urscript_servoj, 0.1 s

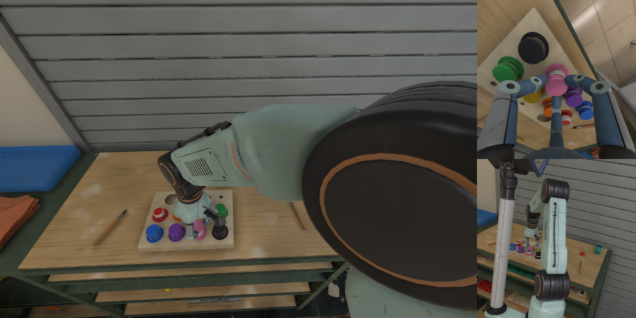R joints -41 17 103 -8 49 -68, 348 314 94, 1 4 -100, -40 91 3, 33, tips 0 -25 146, 20 12 146, -22 13 146. Torso joints 167. Base. Camera 62 206 622, 73 -3 -69, -5 -100 0
servoj([-0.7147, 0.3003, 1.8036, -0.1383, 0.8596, -1.1940])
rq_move(196)
set_thumb([0.000, -0.025, 0.146])
set_index([0.020, 0.012, 0.146])
set_middle([-0.022, 0.013, 0.146])
set_torso([0.167])
set_base([0.000, 0.000, 0.0000])

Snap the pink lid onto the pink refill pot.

servoj([-0.7134, 0.3078, 1.8075, -0.1303, 0.8473, -1.2018])
rq_move(223)
set_thumb([0.000, -0.018, 0.144])
set_index([0.013, 0.008, 0.143])
set_middle([-0.014, 0.008, 0.143])
